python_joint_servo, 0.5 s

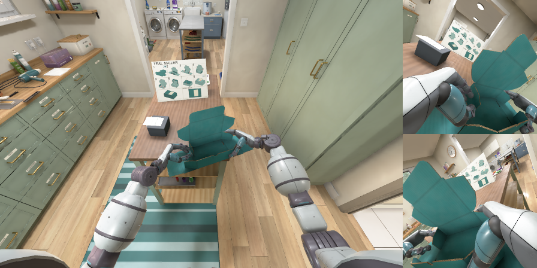R joints 21 23 -9 84 92 -65 0, 637 -132 892, -26 88 -39, 96 28 -1, 119, tips 13 -20 145, 30 140 145, 6 142 145. L joints -1 19 -10 113 46 -35 43, 571 75 895, 25 -87 -43, -96 -28 0, 20, tips 22 -43 149, 30 -84 156, 6 -82 152. Torso joints 567. Base. Head 0 47. Camera 110 0 1546, 68 0 -73, 0 -100 0
right.servo_j([0.364, 0.408, -0.155, 1.466, 1.604, -1.128, 0.008])
right.gripper.move(0.119)
right.move_thumb(0.013, -0.020, 0.145)
right.move_index(0.030, 0.140, 0.145)
right.move_middle(0.006, 0.142, 0.145)
left.servo_j([-0.014, 0.330, -0.181, 1.970, 0.809, -0.608, 0.757])
left.gripper.move(0.020)
left.move_thumb(0.022, -0.043, 0.149)
left.move_index(0.030, -0.084, 0.156)
left.move_middle(0.006, -0.082, 0.152)
torso.move(0.567)
base.move(0.000, 0.000, 0.000)
head.move(0.001, 0.821)

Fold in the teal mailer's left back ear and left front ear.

right.servo_j([0.367, 0.408, -0.158, 1.463, 1.606, -1.135, 0.006])
right.move_thumb(0.013, -0.019, 0.145)
right.move_index(0.030, 0.135, 0.148)
left.servo_j([-0.012, 0.331, -0.182, 1.969, 0.810, -0.608, 0.756])
left.move_index(0.031, -0.085, 0.156)
